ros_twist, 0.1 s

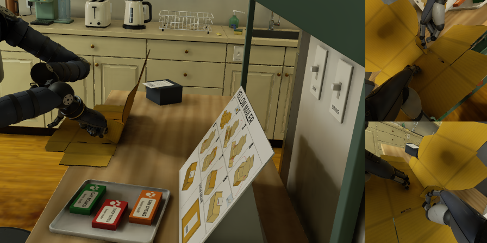R 477 -151 894, -12 23 -97, 76 64 6, 0, tips 33 78 94, 28 108 122, 6 40 64, -10 38 59, -22 37 54. L 390 -14 857, 1 0 -100, -99 12 -1, 96, tips 15 36 106, 21 -129 107, 4 -131 107, -13 -131 104, -31 -124 85. Base. Camera 752 -1356 1425, 1 94 -35, 100 1 5

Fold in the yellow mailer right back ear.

right_twist: {linear: {x: 0.072, y: 0.111, z: -0.066}, angular: {x: 0.00, y: 0.00, z: -0.18}}
right_gripper: {position: 0.000}
right_thumb: {thumb_x: 0.000, thumb_y: 0.000, thumb_z: 0.000}
right_index: {index_x: 0.000, index_y: 0.000, index_z: 0.000}
right_middle: {middle_x: 0.000, middle_y: 0.000, middle_z: 0.000}
right_ring: {ring_x: 0.000, ring_y: 0.000, ring_z: 0.000}
right_little: {little_x: 0.000, little_y: 0.000, little_z: 0.000}
left_twist: {linear: {x: 0.000, y: 0.000, z: 0.000}, angular: {x: 0.00, y: 0.00, z: 0.00}}
left_gripper: {position: 0.096}
left_thumb: {thumb_x: 0.000, thumb_y: 0.000, thumb_z: 0.000}
left_index: {index_x: 0.000, index_y: 0.000, index_z: 0.000}
left_middle: {middle_x: 0.000, middle_y: 0.000, middle_z: 0.000}
left_ring: {ring_x: 0.000, ring_y: 0.000, ring_z: 0.000}
left_little: {little_x: 0.000, little_y: 0.000, little_z: 0.000}
cmd_vel: {linear: {x: 0.000, y: 0.000}, angular: {z: 0.00}}
